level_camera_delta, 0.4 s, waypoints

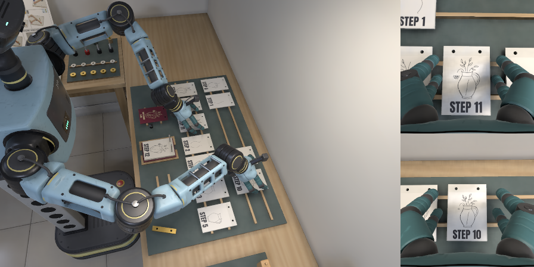R 239 850 417, 56 82 14, 23 0 -97, 88, tips 19 -52 131, 19 52 131, -19 52 131, -19 -52 131. L 21 878 687, 56 82 13, 23 0 -97, 87, tips 19 52 131, 19 -51 131, -19 -52 131, -19 51 131. Base. Camera 1711, 4 82 58, 100 -5 0

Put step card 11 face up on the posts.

R500500500500500500499t500500500i500500500m500500500r500500500 L499502500500500500487t500493500i500506500m500506500r500494500 B500500500
